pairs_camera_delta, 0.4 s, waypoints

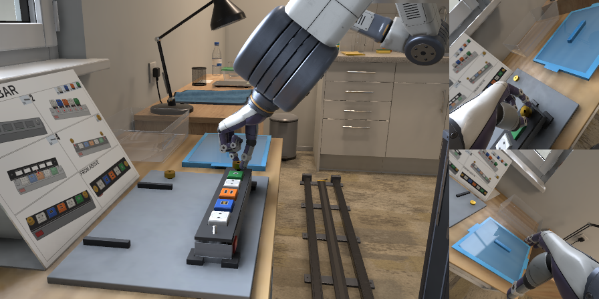R 133 -223 1213, 0 96 28, -99 -4 13, 96, tips 15 -12 123, 21 106 124, 4 106 125, -13 107 122, -28 104 102. L 32 26 934, 0 96 27, 87 13 -47, 4, tips 4 -33 125, 26 -59 125, 7 -44 70, -10 -41 62, -21 -40 56. Base. Camera 368, 0 -96 -28

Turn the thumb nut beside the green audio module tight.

R: position x=+0 y=+0 z=+0 | L: position x=-1 y=+1 z=+0 rotation rx=+0.0 ry=+0.0 rz=+0.1 grip=+2 thumb thumb_x=-6 thumb_y=+0 thumb_z=-1 index index_x=+5 index_y=-3 index_z=+0 middle middle_x=+0 middle_y=+0 middle_z=-1 ring ring_x=+0 ring_y=+0 ring_z=+0 little little_x=+0 little_y=+0 little_z=+0 | base forward=+0 left=+0 turn_left=+0.0
